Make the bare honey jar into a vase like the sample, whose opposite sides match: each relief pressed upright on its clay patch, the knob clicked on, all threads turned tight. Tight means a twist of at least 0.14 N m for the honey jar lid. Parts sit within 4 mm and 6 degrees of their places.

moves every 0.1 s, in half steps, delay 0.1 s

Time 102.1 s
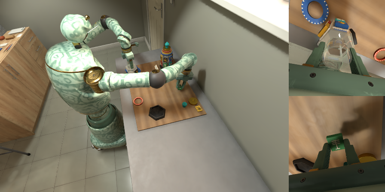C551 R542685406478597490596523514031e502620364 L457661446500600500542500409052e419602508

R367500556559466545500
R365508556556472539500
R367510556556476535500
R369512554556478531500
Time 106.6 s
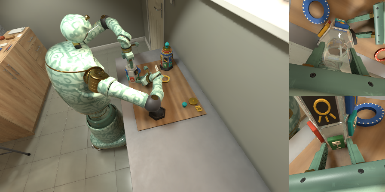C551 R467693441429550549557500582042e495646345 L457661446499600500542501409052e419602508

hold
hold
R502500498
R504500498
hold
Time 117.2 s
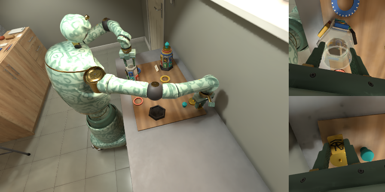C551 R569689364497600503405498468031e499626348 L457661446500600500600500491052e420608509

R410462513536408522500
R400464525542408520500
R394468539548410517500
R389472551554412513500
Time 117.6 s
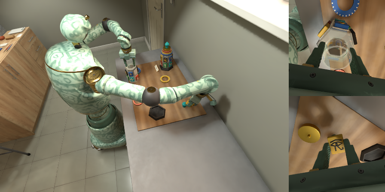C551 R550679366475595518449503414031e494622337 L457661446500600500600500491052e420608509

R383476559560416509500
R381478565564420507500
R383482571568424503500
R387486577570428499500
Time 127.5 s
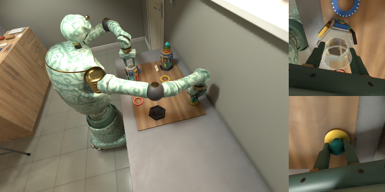C551 R565691378500600500592500540030e499627349 L457661446500600501600500490052e420608509

R500528498
R500528498
R500526498
R500516498
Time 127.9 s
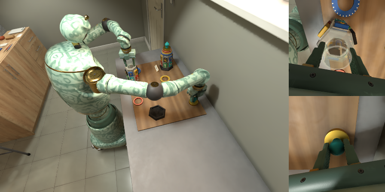C551 R565691379501600500592500540030e499627349 L457661446500600500600500491052e420608508

R500502498
R500490498
R500480498
R500482500
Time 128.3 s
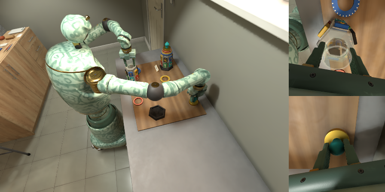C551 R565690378500600500592500540030e499627349 L457661446499600501600501491052e420608509

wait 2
R500500498
hold
R500502498
R500512500
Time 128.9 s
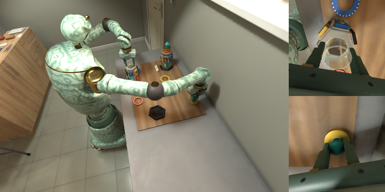C551 R565688378500600500592500540030e499625348 L457661446499600500600501490052e420608509

R500522500
hold
R502506500
hold
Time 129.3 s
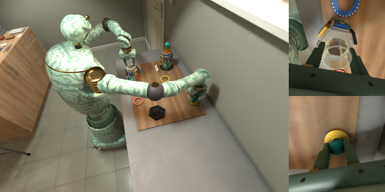C551 R565691378500600500592500540030e499627349 L457661446499600500600501490052e420608509

hold
R500504500500500500540
R500504500500500500540
R500502500500500500528
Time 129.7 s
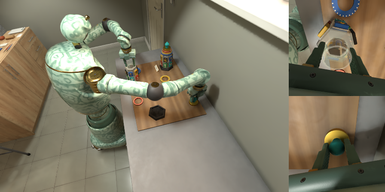C551 R565691378500600500592500540033e499627349 L457661446500600500600500490052e420608509

hold
hold
hold
R500502498
R500514498
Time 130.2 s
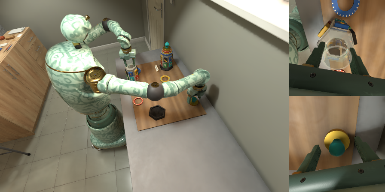C551 R565691378500600500592500540076e499627349 L457661446500600500600501490052e420608509

R500528500
R502530500
R500522500
R500512500
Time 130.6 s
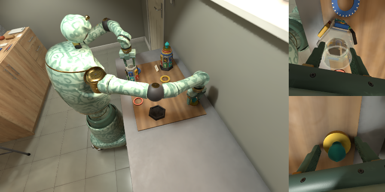C551 R565695378500600500592500540076e499629350 L457661446499600500600501490052e420608509

hold
hold
R500500498
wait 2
R500500500500500500460
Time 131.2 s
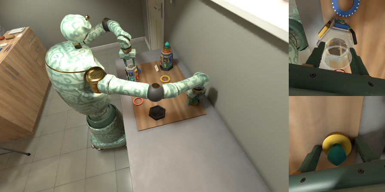C551 R565697378500600500592500540076e499630350 L457661446500600500600501490052e420608509

R500500500500500500460
R500500500500500500460
R500500500500500500490
R500484500500500500490 L500494498
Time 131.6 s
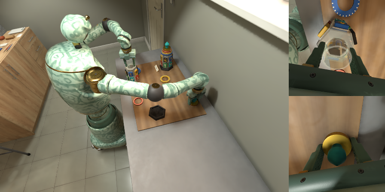C551 R565697378500600500592500540058e499630350 L457661446500600500600501490052e420608509

R500456498500500500490 L500464498
R500444498 L500444498
R496452500 L498448498500500498500
R498472500 L498470500
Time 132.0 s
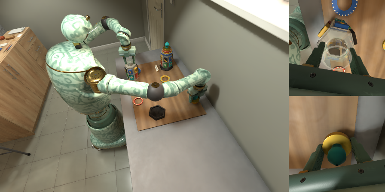C551 R565689378500600500592500540058e499626348 L457654446499600501600501490052e419604508

R500488500 L500486502
hold
hold
hold
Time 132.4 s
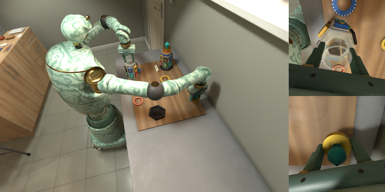C551 R565687378500600500592500540058e499625348 L457652446500600500600500490052e419602508

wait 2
B499496498
B497490494
B495482489
B493475485
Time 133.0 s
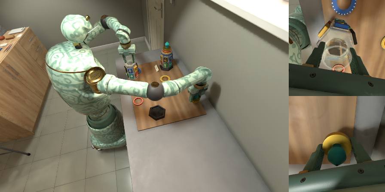C551 R565686376500600499592500539058e499625346 L458652445500600500599500490052e420602506

B491468482
B490463479
B489459477
B487455475
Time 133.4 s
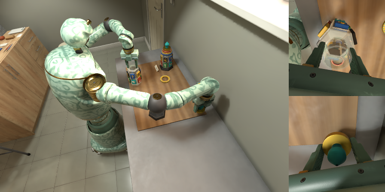C551 R568687353500600500594500535058e501625327 L464652427500600500599500485052e429602491

B486453473
B486452472
L498494498 B487453473
B487455475
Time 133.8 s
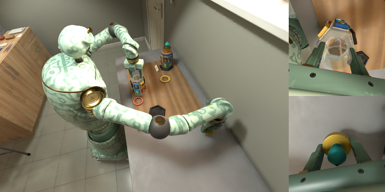C551 R570687318500600500596500527058e501625298 L472652400500600501597500477052e442602466

B488459476
B489463478
B491468482
B493474486
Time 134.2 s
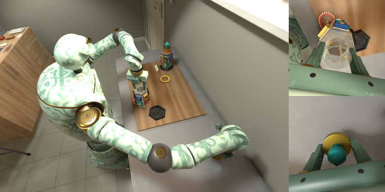C551 R569687287500600500598500520058e499625271 L478652375500600501595500470052e452602443

B495481489
B497489493
hold
hold
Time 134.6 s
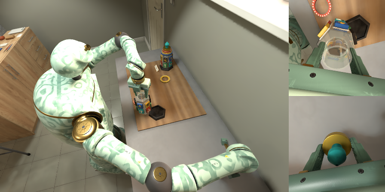C551 R568687272500600500599500517058e497625259 L480652363500600501594501467052e457602432

hold
hold
hold
hold
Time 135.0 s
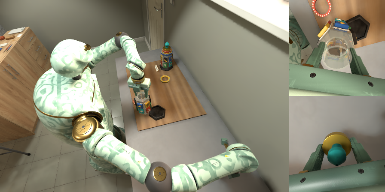C551 R568687272500600500599500517058e497625259 L480652364500600500594500467052e457602432

R498498500
hold
hold
hold
L496496492500478500500
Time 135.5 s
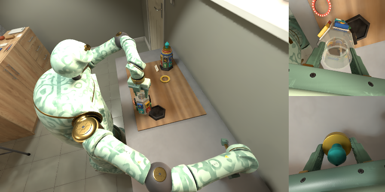C551 R568687272500600500599500517058e497625259 L480652364500600501594500467052e457602432

L494496482500454500500
L492496472500436500500
L492494470500428500500
L492494474500436500500
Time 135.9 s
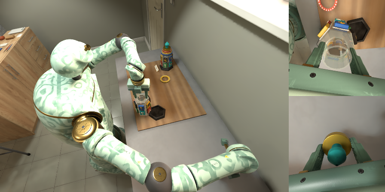C551 R568687272500600500599500517058e497625259 L479652360499600501600501495052e458603430

L494494482500454500500
L496496490500476500500
hold
hold
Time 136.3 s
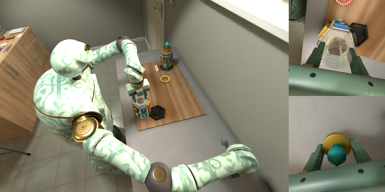C551 R568687272500600500599500517058e497625259 L478652356499600500596501530052e459605426

hold
L536496508502498504500
L576498515504494510500
L604502517504496514500
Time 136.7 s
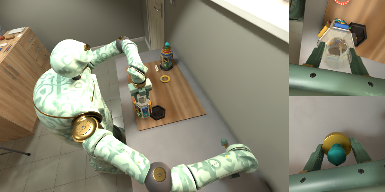C551 R568687272500600500599500517058e497625259 L480652357498600501595502530052e459604425

L608506515502498516500
L588508513502500514500
L564510511502500510500
L534510506
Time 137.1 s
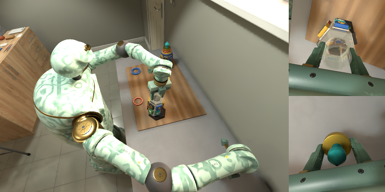C551 R568687272500600500599500517058e497625258 L503654360484599503594514532052e460604412

L512510502502500502500
L504504500
L506498498500500500500
L508496498500500498500
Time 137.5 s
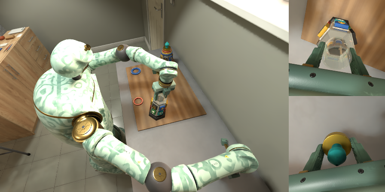C551 R568687272500600500599500517058e497625259 L506657360482598504593516532052e461606406

L504498500500500496500
L490500502500500488500
L476502504498500482500
L470504506496500484500
